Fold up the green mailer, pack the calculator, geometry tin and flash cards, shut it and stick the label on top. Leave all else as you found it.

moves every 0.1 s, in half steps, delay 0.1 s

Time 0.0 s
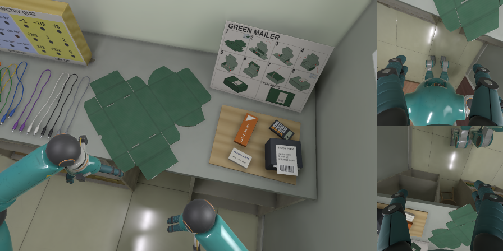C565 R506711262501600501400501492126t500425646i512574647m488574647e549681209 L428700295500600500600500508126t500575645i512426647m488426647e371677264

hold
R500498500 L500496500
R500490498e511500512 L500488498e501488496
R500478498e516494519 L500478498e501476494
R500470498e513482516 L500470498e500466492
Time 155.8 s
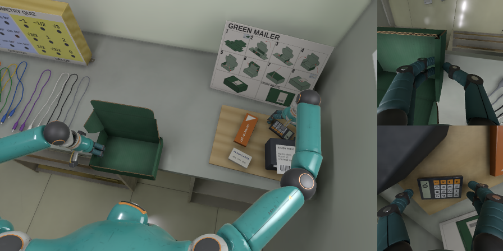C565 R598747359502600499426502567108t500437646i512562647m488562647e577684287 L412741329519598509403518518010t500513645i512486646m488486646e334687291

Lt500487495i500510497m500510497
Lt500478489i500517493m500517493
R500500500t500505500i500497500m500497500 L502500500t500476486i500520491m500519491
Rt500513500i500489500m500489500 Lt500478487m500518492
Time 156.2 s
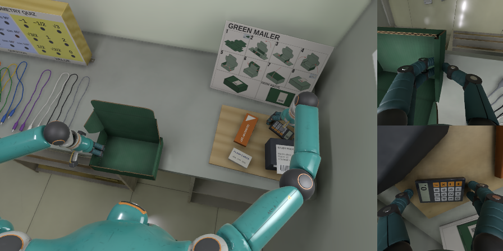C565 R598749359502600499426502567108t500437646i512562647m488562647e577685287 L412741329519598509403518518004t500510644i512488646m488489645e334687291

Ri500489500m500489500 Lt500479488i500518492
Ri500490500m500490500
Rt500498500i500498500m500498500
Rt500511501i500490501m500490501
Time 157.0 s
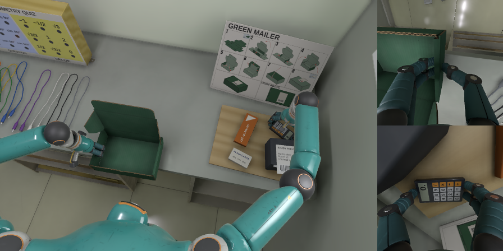C565 R598749359502600499426502567089t500446646i512552647m488552647e577685287 L412741329519598509403518518004t500510644i512489645m488489645e334687291

Ri500475498m500475498 L525500554500492500500
L531500565500490500500
L530500568500490500500
Rt500530498i500477499m500477499 L530500568500490502500
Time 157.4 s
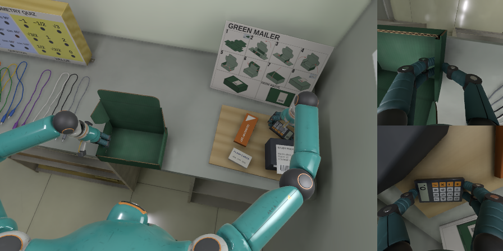C565 R598749359502600499426502567088t500446646i512551647m488552647e577685287 L417741340519598510402518512004t500510644i512489645m488489645e340689297

R500500500t500528498i500478499m500478499 L530498568500490502500
R500480500t500526498i500479499m500479499 L530498568502488500500
R500454500t500525498i500480499m500480499 L526500562502490500500t500485493i500513495m500513495
R500424500t500522497i500481498m500481498 L518500537500494500500t500495498i500504499m500505499
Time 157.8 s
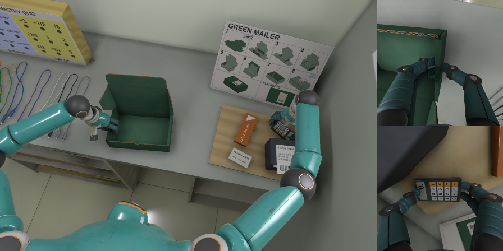C565 R598745359502600498426503567078t500451646i512547647m488547647e577684287 L423740355518598511402517505004t500510644i512489645m488489645e351690305

R500406500t500516499i500486499m500486499 L507500513t500501500i500499500m500499500
R500434498t500511500i500491500m500491500 Lt500502500i500498500m500498500
Rt500508500i500494500m500494500 Lt500502499i500497499m500497499
Rt500505500i500496500m500496500 L500500500t500503499i500496499m500496499
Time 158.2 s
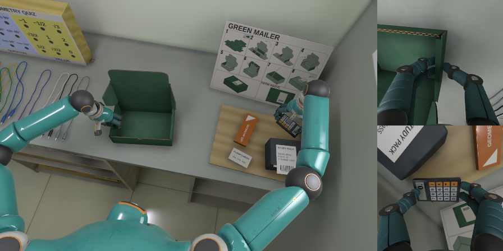C565 R598731359502600499426502567078t500451646i512546647m488546647e578678286 L425740358518598511402517503009t500512645i512487646m488486646e355690308

Rt500504500i500497500m500497500 Lt500515500i500488500m500488500
Ri500500501m500499500 Lt500515501i500487501m500488501
R498500500t500496499i500505500m500505500
Lt500505501i500495501m500495501
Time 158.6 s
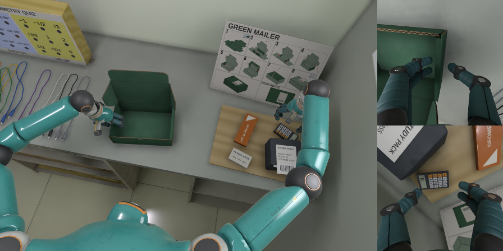C565 R598731359502600499426502567073t500454646i512544647m488544647e578678286 L425740358518598512402517503033t500526645i512476646m488476646e355690308

R500502500
R511518492500496502500t500491500i500510500m500510500
R525540483502494502500t500486500i500515500m500515500
R525556483502496502500t500487500e511516484
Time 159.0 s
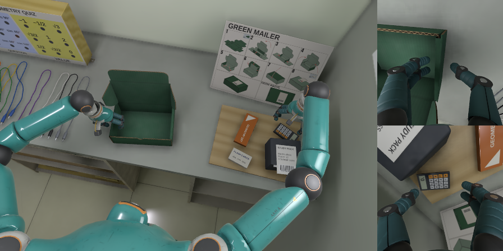C565 R599734358501600499425501566089t500446645i512553647m488552647e579678286 L425740358518598512402517503039t500529645i512473647m488473647e355690308

R516562489
R507542495
R502518498500498500500t500499500
hold
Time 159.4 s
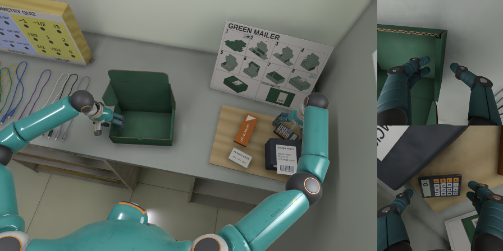C565 R602744356500600500424500565108t500436645i512562647m488562647e580682284 L425740358518598512402517503039t500529646i512473647m488472647e355690308

R500500500
Rt500501500
R500508500
R500520500
R500526500
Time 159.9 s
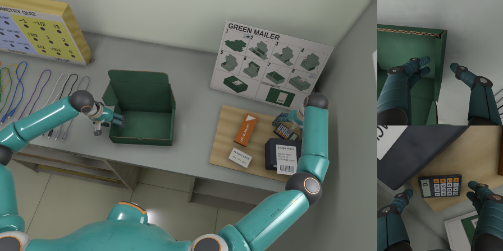C565 R602745356500600500423500564108t500437645i512562647m488562647e580683284 L425740358518598512402517503039t500529646i512473647m488472647e355690308

R502526500
R502516500
R500506500
hold
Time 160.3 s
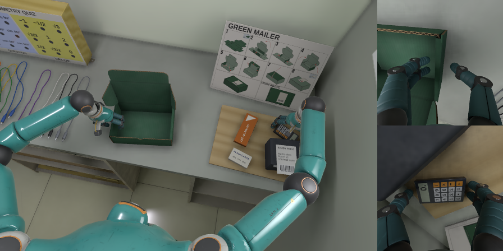C565 R603750356500600500423500564108t500437645i512562647m488562647e579685284 L425740358518598512402517503039t500529646i512473647m488472647e355690308

hold
R500502500t500507500i500494500m500494500
Rt500512500i500488500m500488500
R500502502t500510500i500494500m500494500
Rt500510502i500493501m500493501
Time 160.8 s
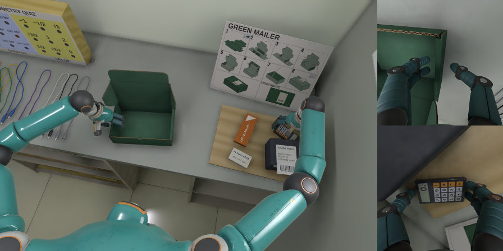C565 R603750356500600500423500564094t500443645i512555647m488555647e579685284 L425740358518598512402517503039t500529646i512473647m488472647e355690308

Rt500521501i500485501m500485501
Rt500530498i500477500m500477500
hold
R500500500t500531497i500476499m500475499
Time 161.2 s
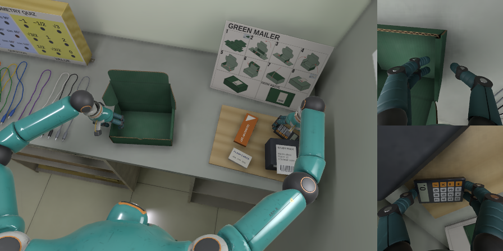C565 R603750356500600500423501564089t500447646i512553647m488553647e579685285 L425740358518598512402517503039t500529646i512473647m488472647e355690308

R498480500
R496454503
R495422507
R493408507
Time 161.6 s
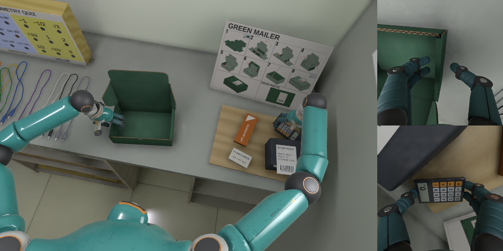C565 R602743356500600500423500564089t500447646i512553647m488553647e580683284 L425740358518598512402517503039t500529646i512473647m488472647e355690308

R495436505t500528497i500477499m500477499
R498478502
hold
Rt500527498i500478499m500478499
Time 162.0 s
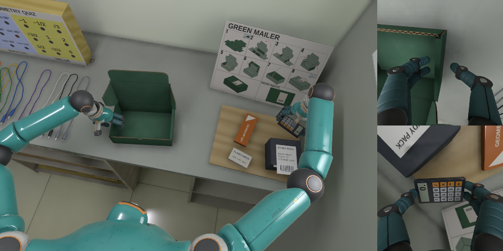C565 R601732357500600500423501564089t500447646i512553647m488553647e579678285 L425741358518598512402517503039t500529646i512473647m488472647e355690308

R498492498t500526498i500479499m500479499 L499492496
R487458498t500525498i500480499 L500462478500502500500
R471424498500496502500m500480499 L494430460500504500500
R437438492500492502500t500524498e514470479 L468426463495506497500
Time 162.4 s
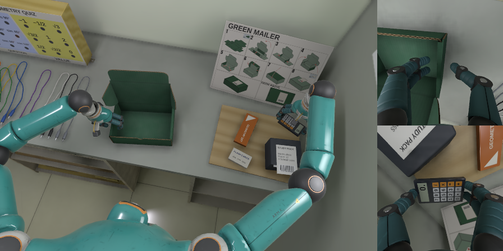C565 R600726357500600500423500564089t500446646i512553647m488552647e580676285 L425735355518598512402517504039t500529646i512473647m488472647e354689307

R406474486498488500500i500482500m500481500 L440438477491504494500
R389496483498484500500t500523499i500483500m500482500 L419452491486502492500
R387500483498484502500t500522499i500484500m500483500 L409460504484502493500t500504500i500496500m500496500e450470465
R389502483498484502500t500521499m500484500 L415464513490506490500t500512500i500487500m500487500
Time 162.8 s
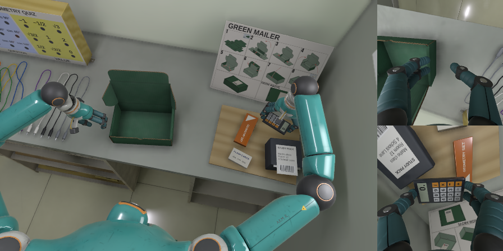C565 R580720354501600500417500556089t500446646i512552647m488552647e583672279 L411722351522597504403522505039t500529646i512472647m488472647e344682302

R389502483498484502500 L426464517495514487500t500520500i500480500m500480500
R389500485500486502500i500485500 L439466522502520481500t500525500i500475500m500475500
R389502485498486500500 L448466526506524478500t500525500i500473500m500474500
R389500485498484500500e483506528 L454468527508526478500t500521500m500476499
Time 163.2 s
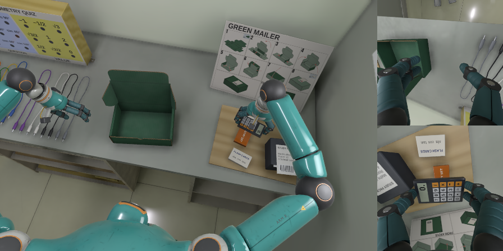C565 R556720350500600500411500546089t500446645i512552647m488552647e583674280 L396714354534594499407533516086t500552646i512449647m488449647e336678296

R389500485498484502500 L458470527508526480500i500485499
R391500485498486502500 L475482517506516489500t500508499
R391502485498486502500 Lt500506500
R391502485500484502500 L500500500t500503500
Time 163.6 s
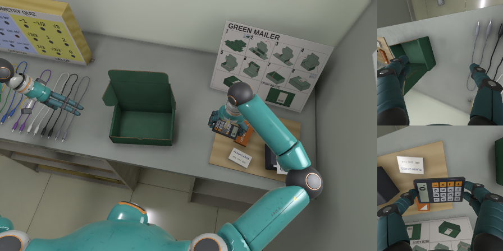C565 R532720347500600500407500536089t500446645i512552647m488552647e578676287 L389709359544590498415543531122t500570646i512431647m488430646e335678294

R391500483500484500500e456502547 L500500500
R389500485498486500500e451490550 L500500500500500500500
R389500487498486502500e443496552
R390504491498486502500e435504553
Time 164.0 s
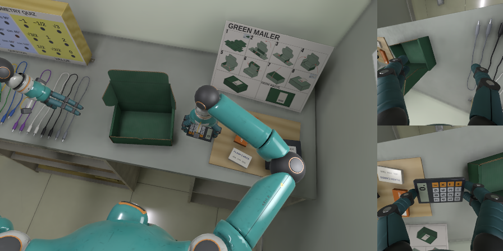C565 R508720343500600500403500525089t500446645i512552647m488552647e569677297 L389709359544590498415542531125t500572646i512430647m488430646e335677294

R390502499500484500500e429488553
R390504509500484500500e421488552
R392506519500486502500e414498549
R393510527500486502500e407504545
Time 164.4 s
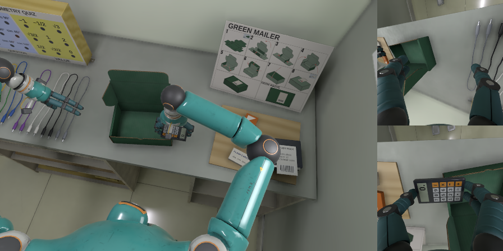C565 R483721343501600500401501513089t500446645i512552647m488552647e553676309 L389709359544590498415542531125t500572646i512430647m488430646e335677294

R397510534500488502500
R403512547500490502500
R416524559502494502500
R438550557
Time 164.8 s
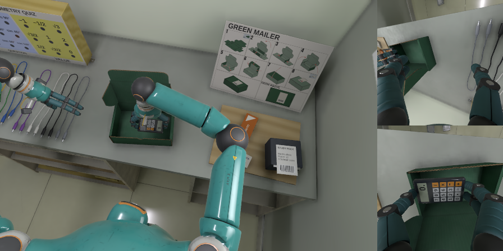C565 R459724353500600499400500505089t500446645i512552647m488552647e526677318 L389709359544590498415542531125t500572646i512430647m488430646e335677294

R463576548
R486596531 L500500500
R499602516
R503582506
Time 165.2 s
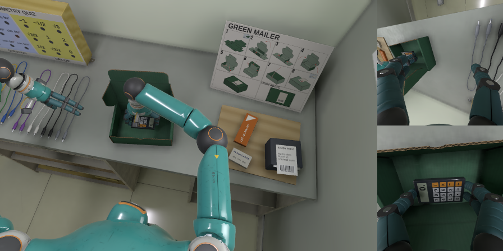C565 R454740360500600500400500504089t500446645i512552647m488552647e518683319 L389709359544590498415542531125t500572646i512430647m488430646e335678294

R502552502t500516500i500488500m500488500
R500524500t500505500i500496500m500496500
Rt500499500i500501500m500501500
R502504500500500500500t500498500i500502500m500502500
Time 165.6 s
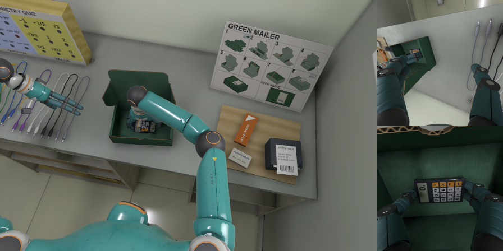C565 R454750361500600500400500504091t500445645i512553647m488553647e517690318 L389708359544590498415542531125t500572646i512430647m488430646e335677294

Rt500497500i500503500m500503500
Rt500496500i500504500m500504500
Rt500492500i500506500m500508500
Rt500492500i500504500
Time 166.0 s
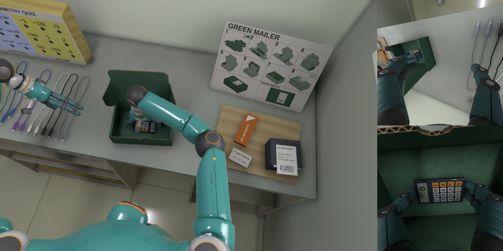C565 R454750361500600500400500504097t500443645i512557647m488557647e517690318 L389709359544590498415542531125t500572646i512430647m488430646e335678294

Rt500493500m500502500
hold
hold
Rt500499500
hold
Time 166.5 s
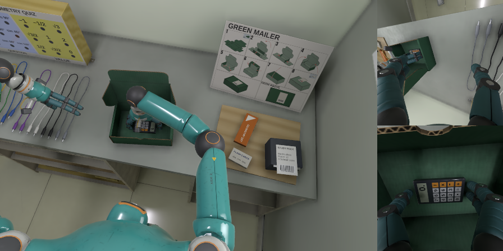C565 R454750361500600500400500504107t500436645i512560647m488561647e517690318 L389709359544590498415542531125t500572646i512430647m488430646e335678294

hold
R502478500t500501500
R502450500
R500416502t500502500
R503402495
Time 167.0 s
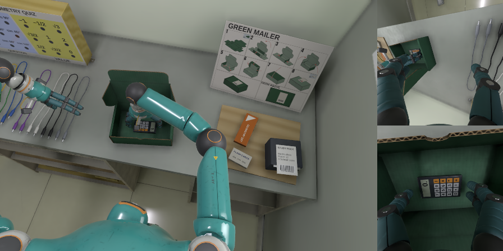C565 R454743361500600500400500504106t500437645i512560647m488561647e517687318 L389709359544590498415542531125t500572646i512430647m488430646e335678294

R515408475
R533428451
R556452434
R574470429498502498500
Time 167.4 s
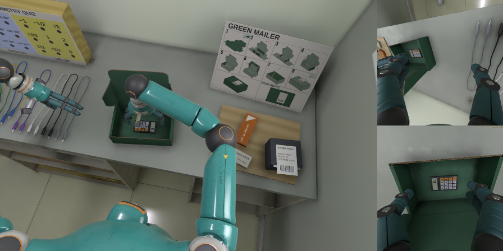C565 R459725354500600501400500505105t500438645i512560647m488561647e524679319 L389709359544590498415542531125t500572646i512430647m488430646e335677294

R589484444498506498500
R601488464498510500500
R608494477498512500500
R611498486498512498500t500504500i500496500m500496500e591490454
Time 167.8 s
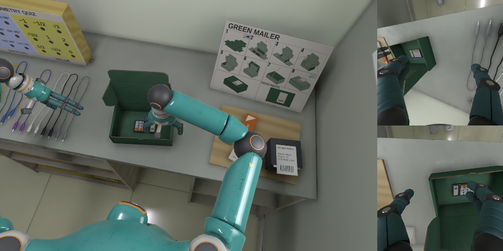C565 R479721344500600501401499510105t500438645i512560647m488561647e545679313 L389709359544590498415542531125t500572646i512430647m488430646e335678294

R611500497498514498500t500512500i500488500m500489500e582486449
R609504507498514500500m500489500
R607506518500514500500t500508500i500488500m500489500
R609512524500514498500t500505500i500495500m500496500
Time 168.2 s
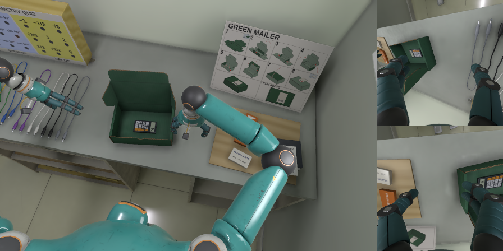C565 R503721344499600500402499520084t500448645i512549647m488551647e563677302 L389708359544590498415542531125t500572646i512430647m488430646e335677294

R607510528500514498500t500504500i500495500m500495500
R605510528502514500500i500499500m500500499
R607510526502514500500t500502501i500493500m500493500
R609510526500514500500t500501500i500499500m500497500
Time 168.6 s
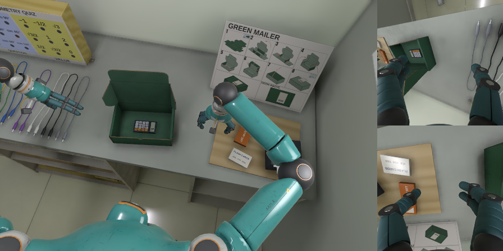C565 R527724350500600500405500530075t500453646i512544647m488546646e574676292 L389709359544590498415542531125t500572646i512430647m488430646e335677294

R607510528500512500500i500499500
R605512526502512498500t500512498i500492499m500491499e518490478
R603520525502514498500t500502500i500501500m500501500
R596532524502514498500m500502500
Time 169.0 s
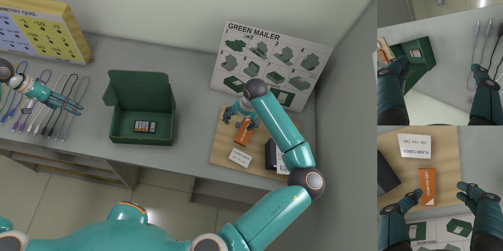C565 R553727356500600500409500541062t500460645i512538646m488539646e579675285 L389709359544590498415542531125t500572646i512430647m488430646e335678294

R566562516502510498500
R532586508
R509564502
R500522502
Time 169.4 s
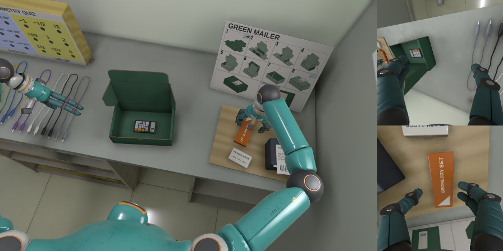C565 R562741358500600499411500545070t500456646i512543647m488543646e580679285 L389709359544590498415542531125t500572646i512430647m488430646e335678294

hold
hold
hold
hold
R497520505
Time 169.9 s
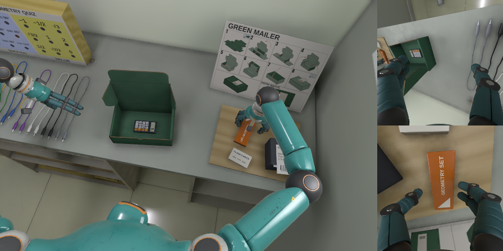C565 R562741359500600500411500545070t500456646i512543647m488543646e579681285 L389709359544590498415542531125t500572646i512430647m488430646e335678294

R493538507
R493540505
R498530502
R500518500
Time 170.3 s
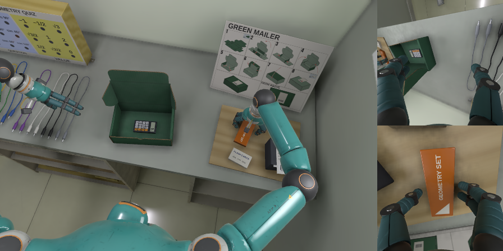C565 R561748360500600500411500545070t500456646i512543647m488543646e578684286 L389709359544590498415542531125t500572646i512430647m488430646e335678294

hold
Rt500504500i500496500m500496500
Rt500512500i500488500m500488500
Rm500488500
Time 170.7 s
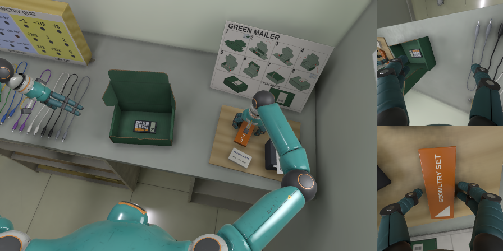C565 R561749360500600500411500545068t500456646i512542647m488541646e578685286 L389709359544590498415542531125t500572646i512430647m488430646e335678294

Rt500511500m500495500
Rt500505500m500501500
Rt500502500
Rt500511498i500492499m500491499
Rt500522494i500484496m500482496
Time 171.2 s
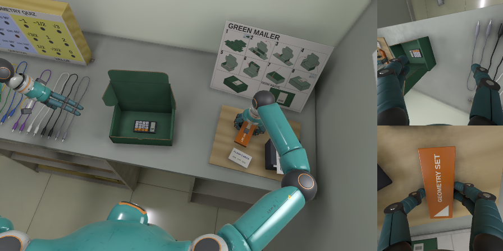C565 R561749360501600500411501545054t500463646i512533647m488535647e578684286 L389709359544590498415542531125t500572646i512430647m488430646e335678294

Rt500530490i500477494m500477494
Rt500528491m500479495
hold
Rt500526492i500479495
Rt500525493i500480495m500480495
Rt500524493m500481495
R500500500
R500480500
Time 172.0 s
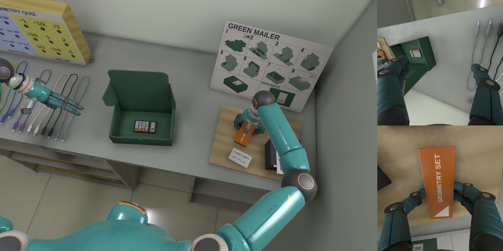C565 R561749360500600500411500545049t500466645i512532646m488532646e578685286 L389709359544590498415542531125t500572646i512430647m488430646e335678294

R500454500t500523494i500481496m500482496
R498420500
R498404500e502454502
R500434500
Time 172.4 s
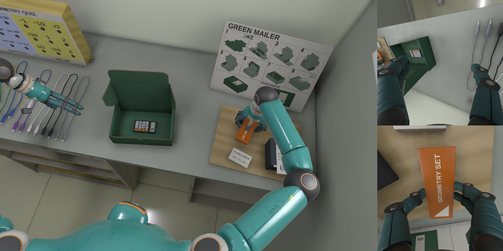C565 R561740360500600500411500545049t500466645i512532647m488532646e579681286 L389709359544590498415542531125t500572646i512430647m488430646e335678294

R500478500
hold
hold
R489458498500502502500t500522494i500482495
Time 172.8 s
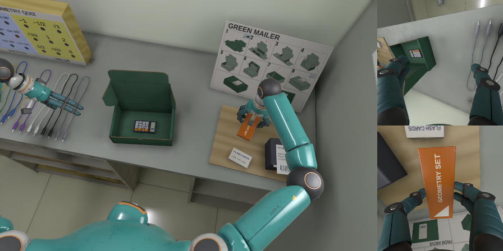C565 R561732360501600500411501545049t500466645i512532647m488532646e579676286 L389709359544590498415542531125t500572646i512430647m488430646e335678294

R472424493500506502500
R444438486500518500500
R418476479498532500500
R403496474496538501500
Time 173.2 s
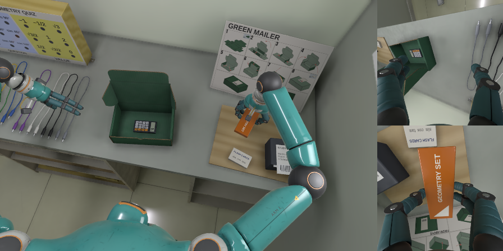C565 R555721358500600501414500551049t500466645i512532647m488532646e579673286 L389708359544590498415542531125t500572646i512430647m488430646e335677294

R399498473498538500500
R399500473498538500500
R399500473498538500500e477504527
R399502473498538500500e473502530
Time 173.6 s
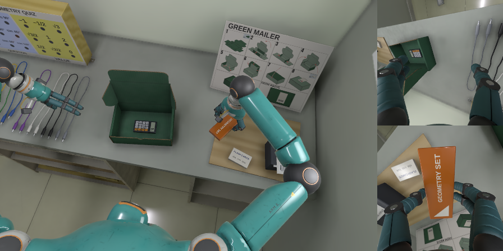C565 R531720352500600500434500575049t500466645i512532646m488532646e574675292 L389709359544590498415542531125t500572646i512430647m488430646e335677294

R399500473498538500500
R399502473496540501500
R399498475498540500500
R400500479498538500500
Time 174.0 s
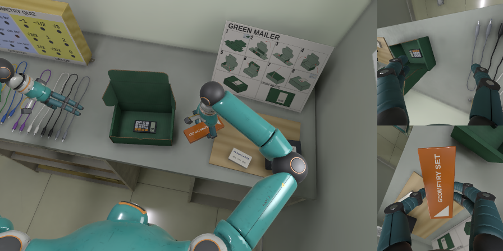C565 R511720346500600500455500589049t500466645i512532646m488532646e568676298 L389709359544590498415542531125t500572646i512430647m488430646e335678294

R399502485498538500500
R398504498498534500500
R394504509500530500500
R394506519500528500500
